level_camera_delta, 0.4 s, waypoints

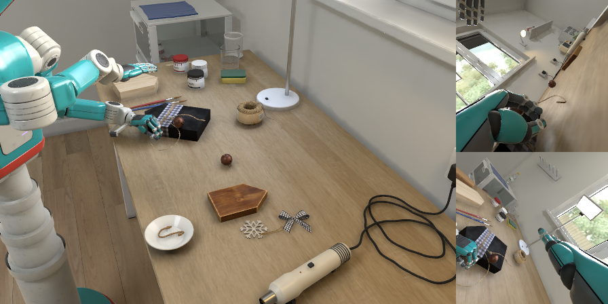R -233 475 990, 22 92 31, 50 -38 78, 19, tips 36 69 49, 18 95 64, 3 101 67, -11 96 64, -27 82 55. L -217 687 1095, 66 71 -26, -66 71 26, 4, tips 10 -24 82, 16 -38 83, 4 -38 83, -7 -26 44, -14 -26 39. Camera 708, 0 56 83, 100 1 0

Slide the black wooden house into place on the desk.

R500500500500500500501t500500500i500499500m500500500r500500500l500500500 L504499511500500500499t500500500i500500500m500500500r500500500l501500500
